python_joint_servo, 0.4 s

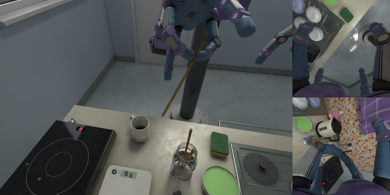R joints 43 15 106 50 -117 113, 759 -356 1239, 80 -8 -59, 15 -94 32, 0, tips 0 -8 162, 115 0 177, -1 9 163, -115 0 177. L joints 89 -23 21 123 144 -148, 736 -39 1190, 0 0 -100, -41 -91 0, 195, tips 0 110 179, 110 0 179, 0 -110 179, -110 0 179. Camera 1048 -476 1406, -73 3 -68, 7 100 -3
right.servo_j([0.749, 0.267, 1.848, 0.868, -2.036, 1.968])
right.gripper.move(0.000)
right.move_thumb(0.000, -0.008, 0.162)
right.move_index(0.115, 0.000, 0.177)
right.move_middle(-0.001, 0.009, 0.163)
right.move_ring(-0.115, 0.000, 0.177)
left.servo_j([1.559, -0.404, 0.375, 2.141, 2.513, -2.586])
left.gripper.move(0.195)
left.move_thumb(0.000, 0.110, 0.179)
left.move_index(0.110, 0.000, 0.179)
left.move_middle(0.000, -0.110, 0.179)
left.move_ring(-0.110, 0.000, 0.179)

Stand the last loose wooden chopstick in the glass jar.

right.servo_j([0.881, 0.166, 1.648, 0.696, -1.923, 2.242])
right.move_thumb(0.000, 0.000, 0.156)
right.move_index(0.116, 0.000, 0.177)
right.move_middle(-0.001, -0.005, 0.151)
right.move_ring(-0.116, 0.000, 0.177)
